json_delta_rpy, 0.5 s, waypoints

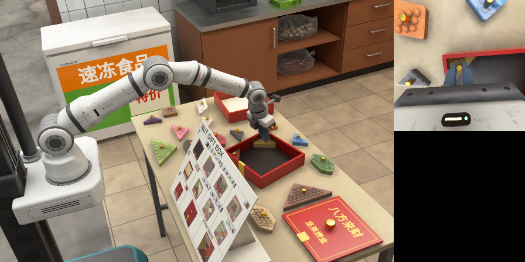R 817 -11 51, 20 7 -98, 32 -95 -1, 12. Base. Camera 270 -1252 983, 18 82 -55, 96 -27 -9

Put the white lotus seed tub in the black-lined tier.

{"arm": {"position": {"x": 0.1, "y": 0.9, "z": 15.3}, "rotation": {"roll": -0.5, "pitch": -0.2, "yaw": -0.1}, "grip": 0.25}, "base": {"forward": -0.4, "left": 0.0, "turn_left": 0.0}}
